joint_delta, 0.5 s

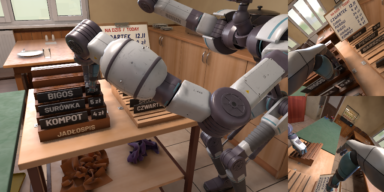R joints 148 44 -63 94 80 -107 46, 723 -221 511, 0 0 -100, 100 0 0, 119, tips 21 -14 152, 30 130 154, 6 130 155. L joints 106 26 -47 76 94 -85 -44, 852 41 140, 2 -13 -99, -5 99 -13, 5, tips 21 -44 153, 33 -69 154, 9 -68 155. Torso joints 299. Base. Camera 889 829 454, -28 -86 -42, -95 30 1

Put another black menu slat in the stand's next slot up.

R500500500500500500500500t500500500 L506498501499501496504511t500503500i500494500m500489500 B500500500
